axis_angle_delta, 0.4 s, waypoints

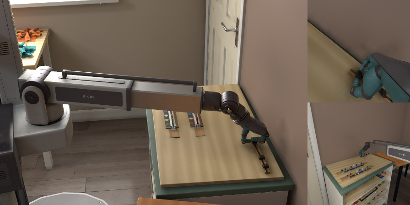R 814 -315 804, 1 0 -100, 97 -24 1, 11, tips 17 26 104, 18 68 105, 6 36 87, -8 31 78, -18 32 70. Base. Camera 72 -1527 1793, 23 84 -50, 96 -29 -3

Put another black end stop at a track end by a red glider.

position: -0.1 0.0 -0.3; gripper: 0.4; thumb: 0.0 0.5 0.0; index: 0.1 -0.4 -0.1; middle: 0.0 0.1 -0.1; ring: 0.0 0.0 0.0; little: 0.0 0.0 0.0
base: 0.0 0.0 0.0
